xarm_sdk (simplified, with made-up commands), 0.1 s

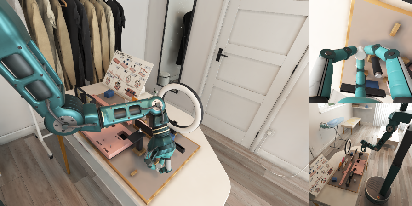R 463 -122 77, 2 -2 -100, -2 100 -2, 19, tips 0 -17 151, 16 9 151, -16 9 151. Base. Camera 189 -429 595, 50 71 -51, 85 -52 11
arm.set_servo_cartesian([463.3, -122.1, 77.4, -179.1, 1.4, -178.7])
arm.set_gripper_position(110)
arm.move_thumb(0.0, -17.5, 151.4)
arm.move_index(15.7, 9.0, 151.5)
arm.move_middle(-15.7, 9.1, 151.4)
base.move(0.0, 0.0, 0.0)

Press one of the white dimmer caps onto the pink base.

arm.set_servo_cartesian([412.3, -106.7, 94.3, -177.9, 2.4, -174.2])
arm.set_gripper_position(26)
arm.move_thumb(0.0, -2.0, 143.6)
arm.move_index(-5.1, -2.2, 138.7)
arm.move_middle(5.0, -2.2, 138.7)
